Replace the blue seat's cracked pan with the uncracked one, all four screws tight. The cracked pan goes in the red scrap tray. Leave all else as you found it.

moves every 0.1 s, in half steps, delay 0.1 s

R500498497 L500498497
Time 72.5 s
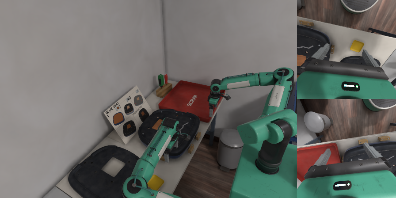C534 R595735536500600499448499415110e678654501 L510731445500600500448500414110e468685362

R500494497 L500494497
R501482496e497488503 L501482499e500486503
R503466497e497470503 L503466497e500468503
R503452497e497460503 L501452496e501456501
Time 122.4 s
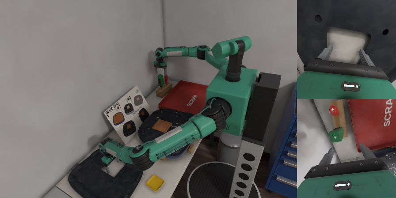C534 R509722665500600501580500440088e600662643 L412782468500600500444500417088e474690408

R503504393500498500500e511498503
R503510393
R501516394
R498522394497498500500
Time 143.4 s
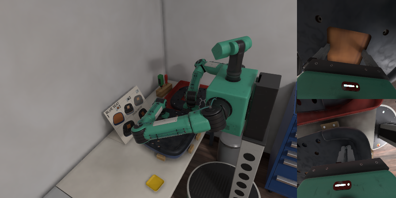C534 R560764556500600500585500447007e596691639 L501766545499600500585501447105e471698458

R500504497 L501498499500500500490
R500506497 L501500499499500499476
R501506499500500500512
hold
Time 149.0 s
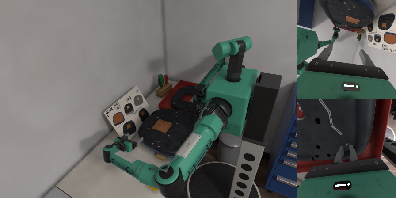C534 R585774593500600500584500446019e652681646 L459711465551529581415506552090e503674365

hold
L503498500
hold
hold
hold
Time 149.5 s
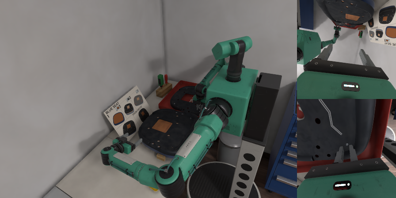C534 R585774593500600500584500446019e652681646 L459710463552527581416500554090e503674365

R504516501
R507530501e490506501
R507532501
R503524500
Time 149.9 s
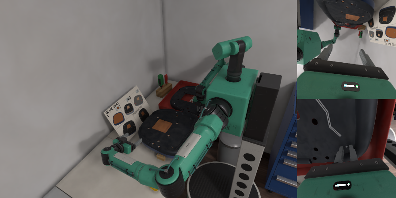C534 R586778593500600500584500447019e651682646 L459710463552527581416500554090e503674365

hold
R501510499500500500481
hold
hold
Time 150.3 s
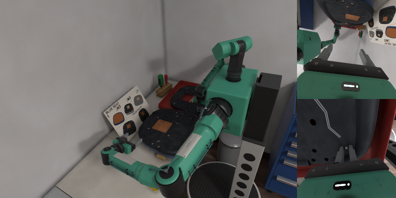C534 R587780593500600500585500447008e650683646 L459710463552527581416500554090e503674365

hold
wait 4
R499498501
R499486501
R500474500
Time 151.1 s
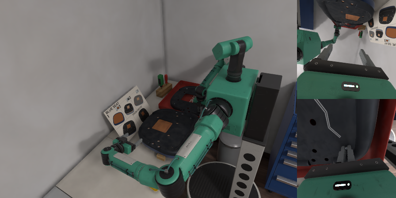C534 R587780593501600500585499447008e650683646 L459710463552527581416500554090e503674365

R503464500
R503446500
R503426497
R494416486
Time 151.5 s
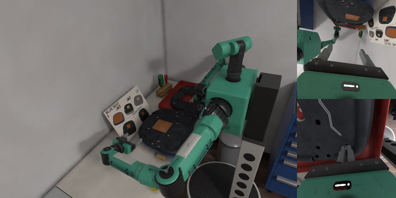C534 R586772593500600500584500447008e653680646 L458710463552527581416500554090e503674365

R482420468e472480509
R462448442500500500500e412494514
R446480421e367514514
R440496410e347526506
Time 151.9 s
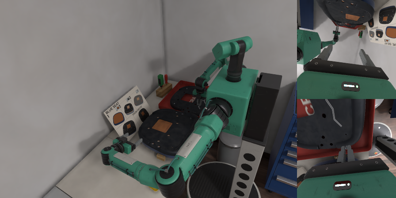C534 R582756587500600500584500446008e647676647 L459710463552527581416500554090e503674365

R442500408499500501500e349530490
R442498408e351526479
R443498410
R443498410
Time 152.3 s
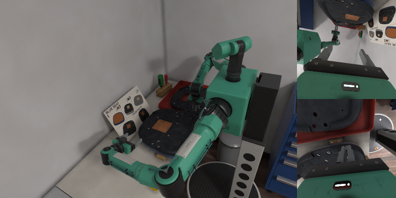C534 R569756567500600500585500447008e614682646 L458710463552527581416500554090e503674365

R445500411499500501500
R443498410
R443498410
R445498411e399516431
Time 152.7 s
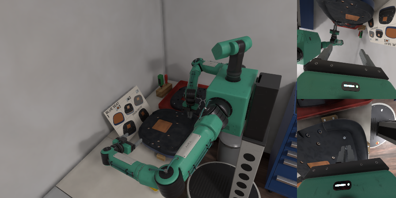C534 R556756548500600501585500447008e586688634 L458710463552527581416500554090e503674365

R445498411499500501500e406514424
R443498410e414512420
R443498412
R445498411
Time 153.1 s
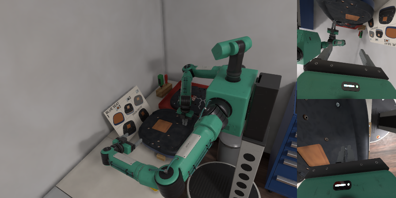C534 R543756529500600500585500447008e565692618 L458710463552527581416500554090e503674365

R446498412
R445498411
R445498411
R445498411
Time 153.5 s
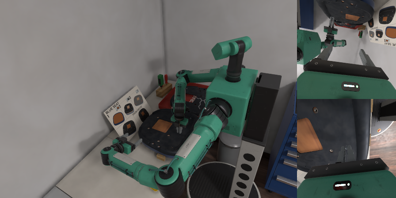C534 R530756509500600501585500447008e550694599 L458710463552527581416500554090e503674365

R445500414
R453510428499500501500
R465520445
R480516469e490504465
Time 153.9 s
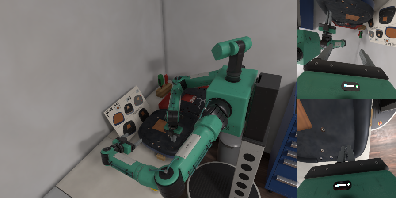C534 R517758489500600501585500447008e541696577 L458710463552527581416500554090e503674365

hold
hold
hold
hold
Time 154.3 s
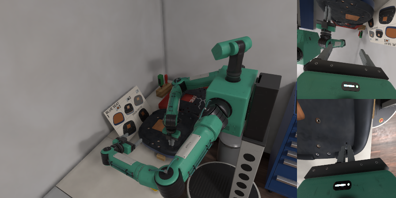C534 R515759487500600500585500447008e541696576 L458710463552527581416500554090e503674365

hold
R504512501
R508524503
R508522503
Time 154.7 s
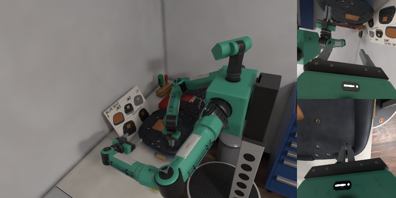C534 R516761487500600500585500447008e541697576 L458710463552527581416500554090e503674365

R504512501
R501506501
R501504501
R503502500 L503498500
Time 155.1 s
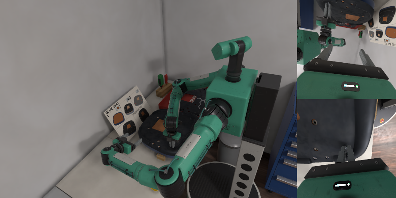C534 R516764487500600500585500447008e542699576 L458710463552527581416500554090e503674365

R503500500
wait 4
R503498503
hold
hold
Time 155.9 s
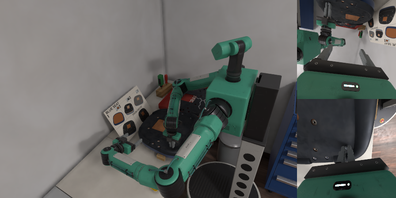C534 R516764488500600500585500447008e542699576 L458710463552527581416500554090e503674365

hold
R503500500
R503504500
hold
R504500501500500500511
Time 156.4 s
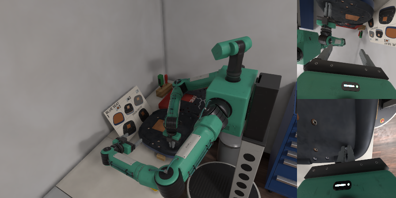C534 R516765488500600500585500447008e542699576 L458710463552527581416500554090e503674365

hold
R503500500
hold
hold
hold
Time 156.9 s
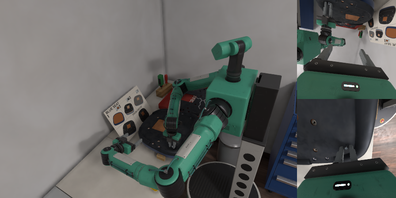C534 R516765487500600500585500447019e542699576 L458710463552527581416500554090e503674365

R501496501
R501482501
R503468506
R507468527500504500500
R510474552500508500500
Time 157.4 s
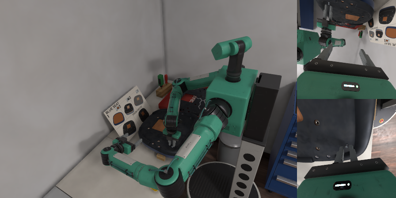C534 R516760490500600500584500446019e542697579 L458710463552527581416500554090e503674365

R511484582500510500500
R516494600500512500500e534486588
R517498607500512500500
R516498606500512500500
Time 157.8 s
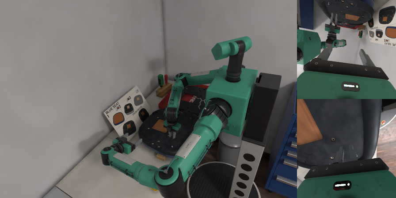C534 R519758507500600500580500440019e547695592 L458710463552527581416500554090e503674365

R516498609500514500500
R517500607500514500500
R516500609501514499500
R516500609501514499500
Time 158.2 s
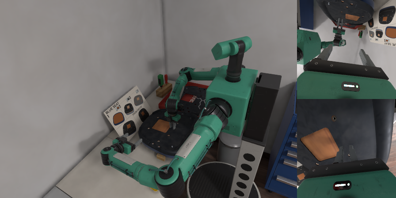C534 R522758533500600500572500431019e563693616 L458710463552527581416500554090e503674365

R517498607500514500500e571482571
R519498606500512500500e574478568
R517498607500512500500
R516498609501514499500
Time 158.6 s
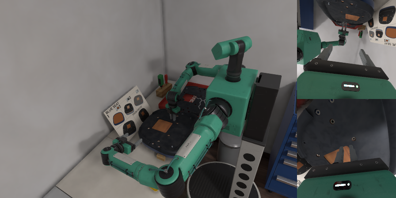C534 R525758553500600500566500425019e575690627 L458710463552527581416500554090e503674365

R517498607501514499500
R517500607500514500500
R517500607500514500500
R517498607500514500500e572480532
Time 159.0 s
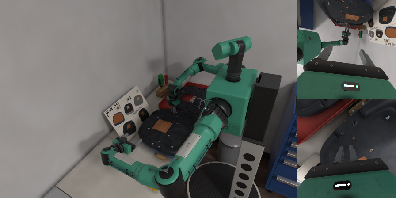C534 R529759580500600499557499418019e597687640 L458710463552527581416500554090e503674365

R517498607501512501500
R516498609501512501500
R517498607500514500500
R517498607501514499500
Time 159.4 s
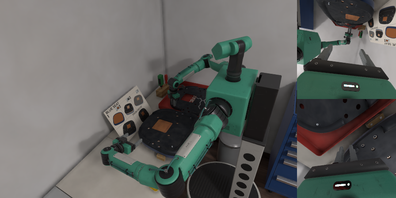C534 R532758603500600499548500412019e612683645 L458710463552527581416500554090e503674365

R517498605501514499500
R516502603500514500500e542488508
R516524595500512500500e534496506
R513546575500508500500
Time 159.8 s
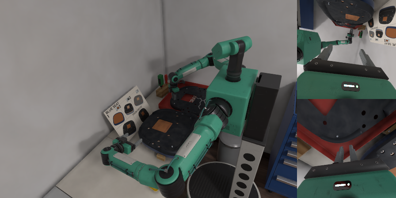C534 R535760625500600500539500408019e622681647 L459710463552527581416500554090e503674365

R509568542500504500500
R503572514
R501548499
hold
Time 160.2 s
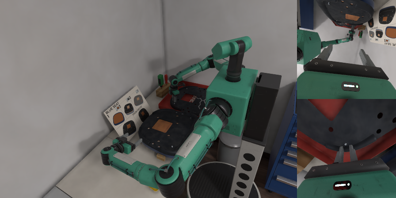C534 R535774631500600499538499407019e622687646 L458710463552527581416500554090e503674365

hold
hold
R501514504
R499530507
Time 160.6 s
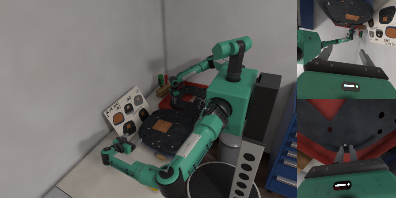C534 R535774630500600500538500407019e622687646 L459710463552527581416500554090e503674365

R500532506
R501522501
hold
R503510500500500500481
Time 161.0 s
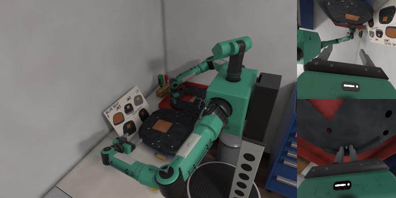C534 R535779631500600500537500407019e620690645 L459710463552527581416500554090e503674365

hold
R503508500
hold
hold
hold
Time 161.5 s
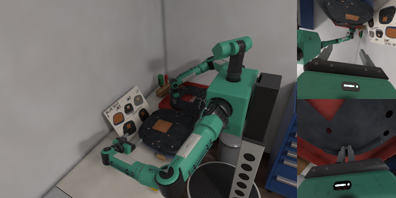C534 R535780631500600500537500407007e620690645 L458710463552527581416500554090e503674365

hold
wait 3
R501490499
R501478499
R501464501e501480504
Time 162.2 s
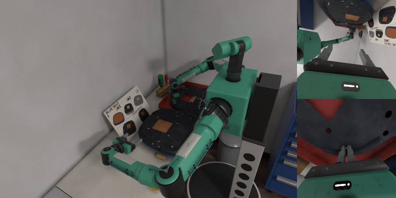C534 R535779631500600500538500407007e620690645 L458710463552527581416500554090e503674365

R503452500e503474506
R503426500
R500410494
R483418469
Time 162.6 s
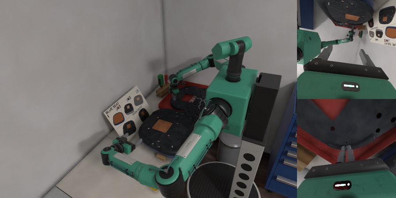C534 R535764631499600500538500407007e623683647 L458710463552527581416500554090e503674365

R462440439
R446468418e426494489
R440490410e414502482
R440500404e411510476
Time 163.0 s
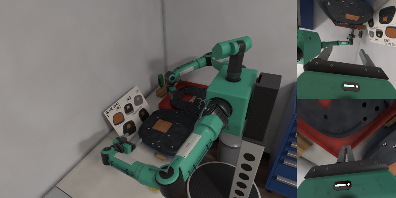C534 R524756615500600500538500407007e610681645 L458710463552527581416500554090e503674365

R440500404e411516470
R440498407e412514466
R440498407e414512462
R440498404e414512456
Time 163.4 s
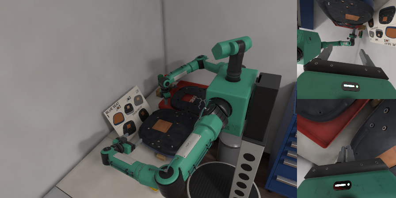C534 R513756597501600500538500407007e596683640 L458710463552527581416500554090e503674365

R440498404e412510449
R442498405e416510445
R442498408e419512439
R442500405e419510434
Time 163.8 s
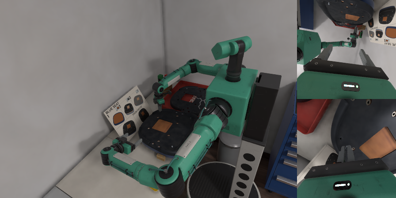C534 R497756574501600500538500407007e572686626 L458710463552527581416500554090e503674365

R442500405e422508428
R442498405e425506422
R442496405e428504417
R442498405e435508412
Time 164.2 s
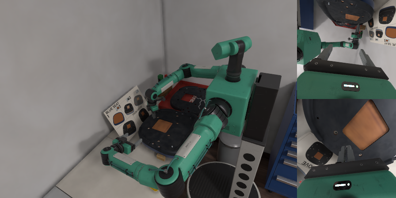C534 R484756553501600500538500407007e556687610 L458710463552527581416500554090e503674365

R442498408e438504407
R442498408
R443500410
R452510421
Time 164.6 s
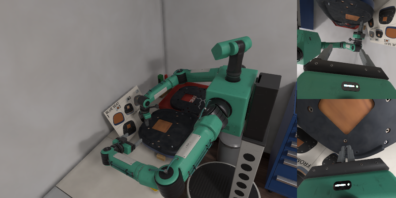C534 R470756533501600500538500407007e543688589 L458710463552527581416500554090e503674365

R462520436
R480514466
R497504492499502501500
hold
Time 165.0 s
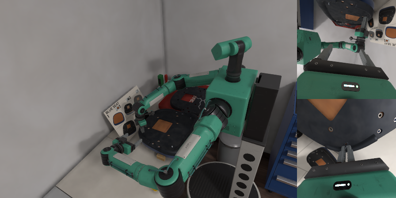C534 R465759524500600501538500407007e540690578 L458710463552527581416500554090e503674365

R503498503
R501500501
R501512501
R503524503
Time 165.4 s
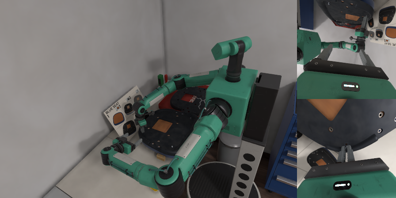C534 R464760524500600500537500407007e540690578 L458710463552527581416500554090e503674365

R503520503
R503510503
R503506500
R503506500
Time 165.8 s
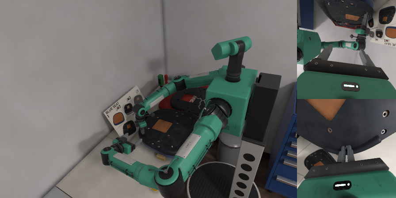C534 R464764525500600500537500407007e540692577 L458710463552527581416500554090e503674365

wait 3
R503500500
R503502500
hold
R503502500500500500512
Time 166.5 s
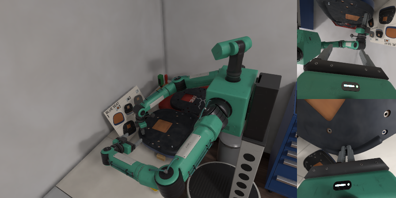C534 R465765525500600500537500407007e540693577 L459710463552527581416500554090e503674365

hold
hold
hold
hold
hold
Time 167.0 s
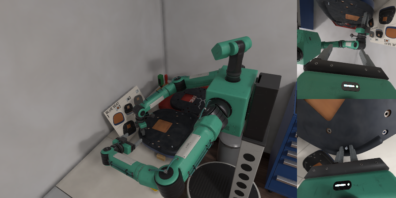C534 R465765525500600500537500407019e540693577 L458710463552527581416500554090e503674365

R503496500
R503482500e496484499
R506468506500498500500e497476508
R518466527501494501500e509486534
R535472552500490500500e520488562
